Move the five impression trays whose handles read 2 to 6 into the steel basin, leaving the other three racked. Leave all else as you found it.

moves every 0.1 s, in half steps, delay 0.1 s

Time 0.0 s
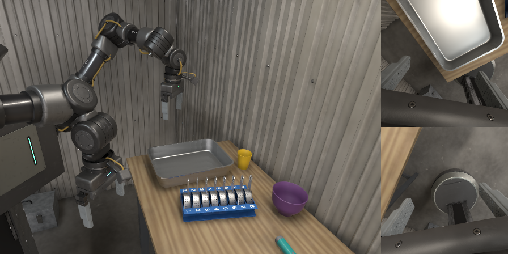C526 R452616369500600500462500407110e409536323 L487595477500600499462499407110e429522505

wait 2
R500498500
R500494500e500494500 Le501498502
R500490500e500490500
R500488500e501488498 Le504494507
R498486499e501486498 Le504494507
R498484499e500484500 Le506492510
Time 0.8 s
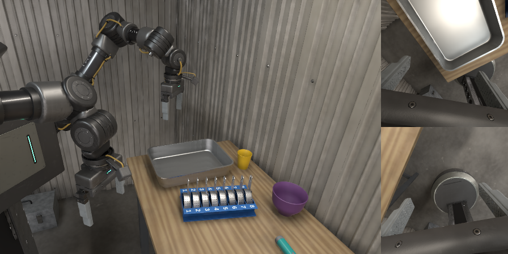C526 R452615369500600500462500407110e409534324 L487595477500600499462499407110e430521506

R500482500e500480500 Le506490510
R500478500e500478500 L500502500e508488510
R500476500e500476500 Le508488510
R500474500e500474500 Le509488513
R500470500e500472500 Le509486513
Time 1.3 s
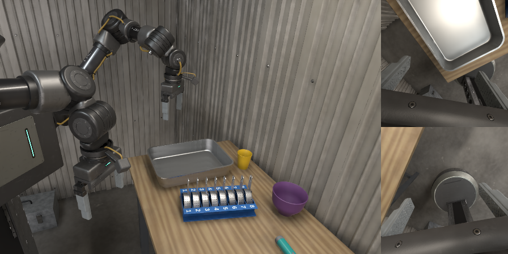C526 R452609369500600500462500407110e409528324 L487595477500600499462499407110e432519508

R500468500e500468500 Le509484513
R498468499e500466500 Le511482513
R498466499e501464498 L498500499e511482511
R500462500e501464498 Le513482512
R501462498e500462500 Le513482512
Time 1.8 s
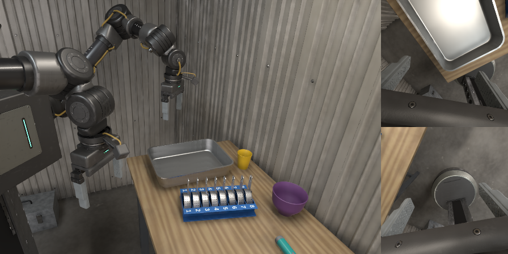C526 R452600369500600500462500407110e409519324 L487595477500600500462499407110e435514511

R501460498e500460500 Le514480510
R500458500e500460500 Le514480510
R500456500e500458500 Le514480510
R500456500e499456502 Le514478508
R500456500e498456501 Le514478508
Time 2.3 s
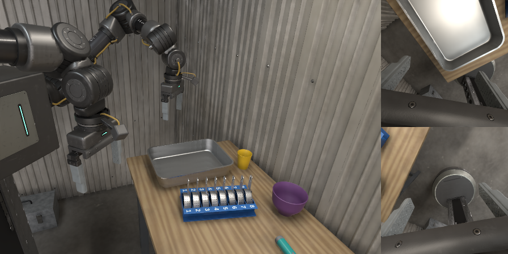C526 R452589369500600500462500407110e409508324 L487595477500600500462499407110e439509514

R498454499e498456501 Le515480506
R498452499e498456501 Le515480506
R500452500e498456501 Le515480506
R500456500e500458500 Le515480504
R500460500e500460500 Le515480504
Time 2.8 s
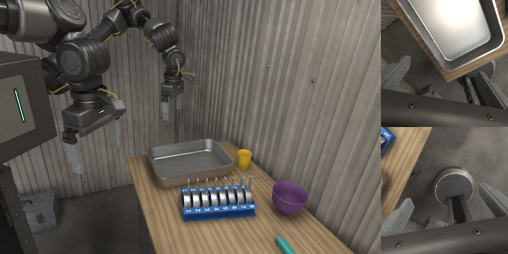C526 R452576369500600500462500407110e408496324 L487595477500600500462500407110e443503515

R500460500e500460500 Le516480502
R500460500e500460500 Le516480502
R498460499e500460500 Le514480502
R498462499e500460500 Le514480502
R501458498e500458500 Le515480500
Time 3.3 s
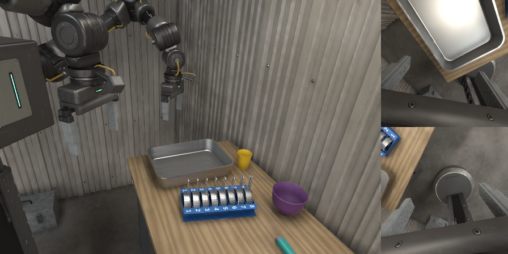C526 R452565369500600500462500407110e408485324 L487595477500600500462499407110e447497516

R501458498e500458500 Le515480500
R500460500e500460500 Le515482500
R500460500e501462498 Le515482500
R500460500e500460500 Le515482498
R498460499e500460500 Le515482498
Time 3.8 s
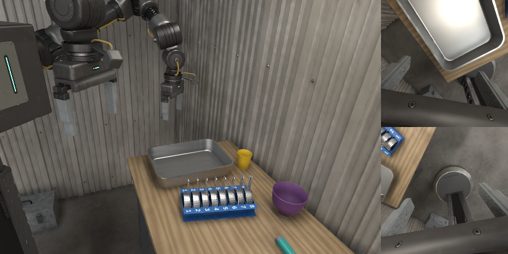C526 R452554369500600500462500407110e408474324 L487595477500600500462500407110e451492515

R498460499e500460500 Le515480498
R500464500e502462499 Le515482498
R500466500e502462499 Le516482496
R500466500e502464499 Le516482496
R498468499e503466497 L501498498e514482495
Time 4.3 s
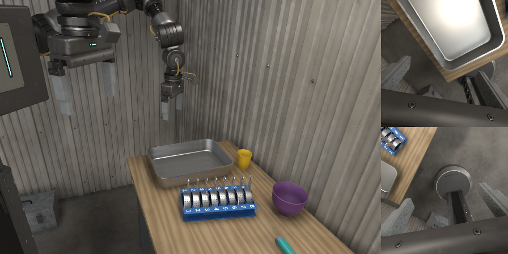C526 R452544369500600500462500407110e409464324 L487595477500600500462500407110e456487514

R498470499e502470499 Le511484497
R500474500e500474500 Le509488496
R500476500e500476500 Le507490498
R500478500e500478500 Le507490498
R500480500e500480500 Le505490497
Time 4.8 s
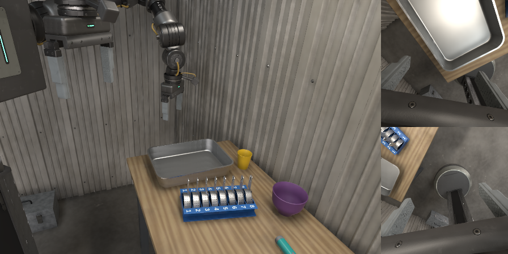C526 R452536369500600500462500407110e409456324 L487595477500600500462500407110e459483513

R501482498e500482500 Le504492499
R499484498e498484499 L498498499
R498488499e500488500
R500492500
R500494500 L500498500
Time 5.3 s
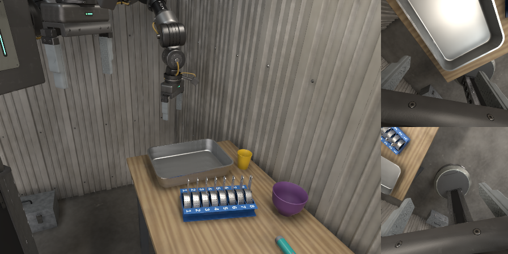C526 R452532369500600500462500407110e409451323 L487595477500600500462500407110e460482512

hold
hold
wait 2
L499498502
L502496507499502498500
L505494514497504495500
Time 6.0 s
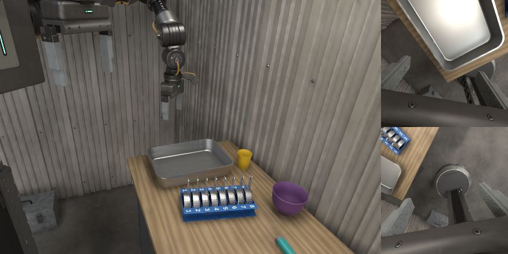C526 R452531369500600500462500407110e409451324 L487595477500600500462500407110e460482512

L505494520495504495500
L504492524494504492500
L505492528492506492500
L504494530492506490500
L502498530493508488500e456530557
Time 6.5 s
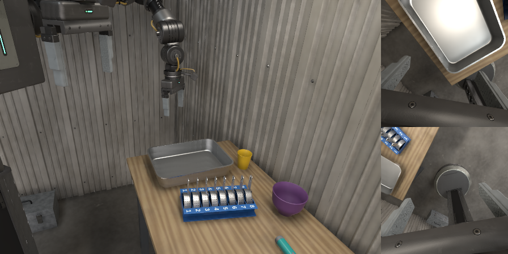C526 R452531369500600500462500407110e409451324 L488593483506600494458497409110e454483522

L501500527491510487500
L500504525489512487500
L497510518488514484500
L494516507486516484500
L493522496486518482500
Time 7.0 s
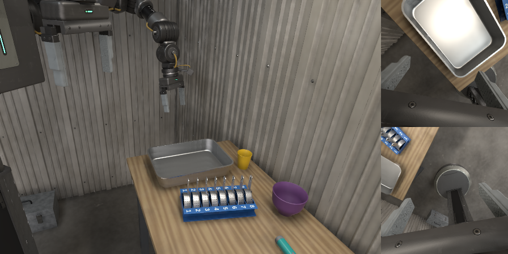C526 R452531369500600500462500407110e409451323 L489594489517597483449494414110e440494538

L496526482487518480500
L503530466486518476500e442610530
L515534452485516471500e451624514
L533538438488510466500e461632498
L555538424493498457500e477636477
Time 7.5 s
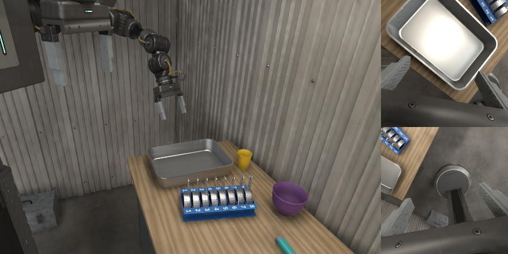C526 R452531369500600500462500407110e409451323 L489602483532589467434496425110e424521547

L571534420495484455500e491628463
L573526426498470460500e505614452
L568516437500460467500e515600442
L557510441501454473500e524590432
L546506438497452481500e533582422
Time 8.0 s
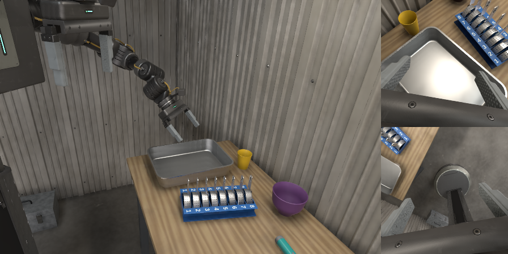C526 R452531369500600500462500407110e409451324 L507610463567570473450515415110e424554536

L534504433494452490500e540574413
L523500428493456496500e545564407
L514496423490462499500
L505496421488468505500
L496492420490474508500e547526407
